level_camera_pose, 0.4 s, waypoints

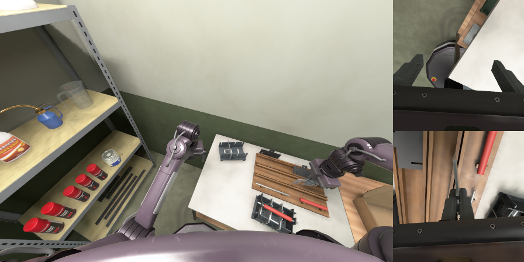R 530 627 225, 1 100 0, -11 0 -99, 3. L -30 569 311, 0 100 0, 100 0 6, 110. Base. Camera 1452, 0 76 65, 100 0 0
R633657306501600500489500401003 L492642328500600500600500506110 B500500500

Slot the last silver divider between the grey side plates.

R616655321500600500532500405000 L493642328500600500600500506110
